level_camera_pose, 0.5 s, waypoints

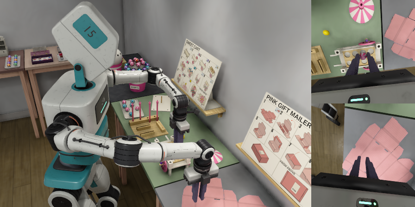R 185 946 811, 0 100 0, 93 0 36, 20. L 122 933 1131, 0 100 0, 36 0 -93, 29. Base. Camera 1054, 0 52 85, 100 -1 0
R546737453500600500593500536020 L530733533500600500536500407029 B500500500

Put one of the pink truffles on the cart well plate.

L531736533500600500536500407028
